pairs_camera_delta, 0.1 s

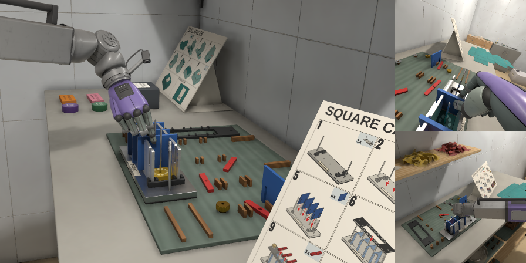R -103 12 970, 32 86 40, 32 30 -90, 0, tips 16 45 122, 16 60 122, 7 34 72, -8 29 64, -17 30 57. Base. Camera 1229, 4 -95 -32

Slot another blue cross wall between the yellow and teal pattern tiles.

position x=-1 y=+5 z=+1 rotation rx=+0.0 ry=+0.1 rz=+0.1 thumb thumb_x=+3 thumb_y=+22 thumb_z=-11 index index_x=+3 index_y=-18 index_z=-6 middle middle_x=+0 middle_y=-1 middle_z=-2 ring ring_x=+0 ring_y=+0 ring_z=-1 little little_x=+0 little_y=+0 little_z=+0 | base forward=+0 left=+0 turn_left=+0.0
